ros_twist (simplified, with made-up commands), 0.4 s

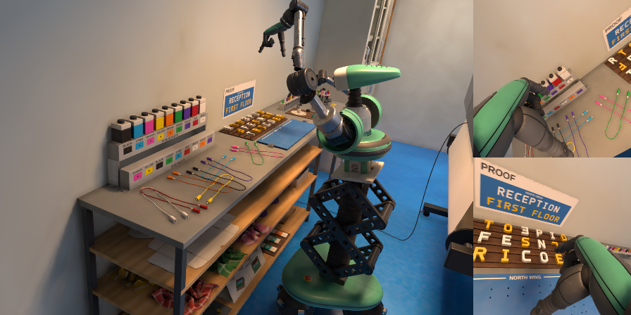R 491 -341 226, 24 11 -96, 89 -42 17, 72, tips 15 -12 123, 15 106 124, 6 43 74, -10 40 66, -21 39 60. L 426 204 550, 0 0 -100, -100 0 0, 72, tips 15 12 123, 15 -106 124, 6 -44 75, -10 -40 66, -21 -39 60. Base. Camera -316 1775 756, 44 -81 -39, -85 -51 9

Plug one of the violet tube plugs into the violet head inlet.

right_twist: {linear: {x: 0.000, y: 0.000, z: 0.000}, angular: {x: 0.00, y: 0.00, z: 0.00}}
right_gripper: {position: 0.072}
right_thumb: {thumb_x: 0.000, thumb_y: 0.000, thumb_z: 0.000}
right_index: {index_x: 0.000, index_y: 0.000, index_z: 0.000}
right_middle: {middle_x: 0.000, middle_y: 0.000, middle_z: 0.000}
right_ring: {ring_x: 0.000, ring_y: 0.000, ring_z: 0.000}
right_little: {little_x: 0.000, little_y: 0.000, little_z: 0.000}
left_twist: {linear: {x: 0.000, y: 0.000, z: 0.000}, angular: {x: 0.00, y: 0.00, z: 0.00}}
left_gripper: {position: 0.072}
left_thumb: {thumb_x: 0.000, thumb_y: 0.000, thumb_z: 0.000}
left_index: {index_x: 0.000, index_y: 0.000, index_z: 0.000}
left_middle: {middle_x: 0.000, middle_y: 0.000, middle_z: 0.000}
left_ring: {ring_x: 0.000, ring_y: 0.000, ring_z: 0.000}
left_little: {little_x: 0.000, little_y: 0.000, little_z: 0.000}
cmd_vel: {linear: {x: 0.085, y: -0.188}, angular: {z: 0.110}}
